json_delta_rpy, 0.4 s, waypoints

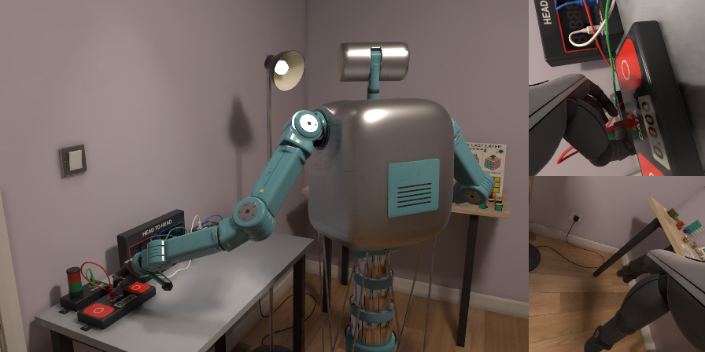R 367 -360 -12, 0 0 -100, 100 0 0, 96, tips 15 -12 123, 21 106 124, 4 106 125. L 178 795 48, 7 77 -64, -100 9 0, 9, tips 17 -30 106, 18 -65 108, 6 -44 74. Base. Camera -1035 806 657, 90 -37 -23, -38 -92 -1

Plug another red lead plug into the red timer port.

{"right": {"position": {"x": -0.1, "y": 0.0, "z": -0.2}, "thumb": {"thumb_x": -0.1, "thumb_y": 0.0, "thumb_z": 0.0}}, "left": {"position": {"x": -55.6, "y": -99.9, "z": 88.8}, "thumb": {"thumb_x": 0.0, "thumb_y": 0.6, "thumb_z": 0.0}, "index": {"index_x": -0.1, "index_y": 0.2, "index_z": -0.1}, "middle": {"middle_x": 0.0, "middle_y": -0.2, "middle_z": 0.3}}}
